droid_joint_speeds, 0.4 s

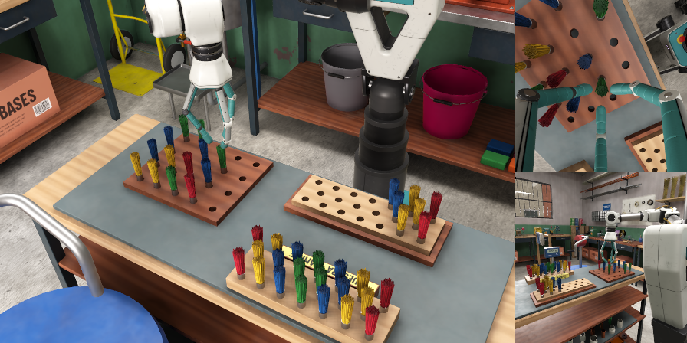R joints 127 53 -119 101 -72 84 107, 514 -230 971, 0 0 -100, -43 90 1, 29, tips 0 -21 199, 18 11 199, -18 10 199. Torso joints 280. Base. Camera 1303 336 1659, -66 -40 -63, -47 88 -6

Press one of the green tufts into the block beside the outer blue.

[-0.02, 0.00, -0.01, 0.01, -0.02, -0.03, 0.01, 0.83, 0.000, 0.000, 0.000, 0.000, 0.000, 0.000, 0.000, 0.000, 0.000, 0.000, 0.000, 0.000, 0.000]
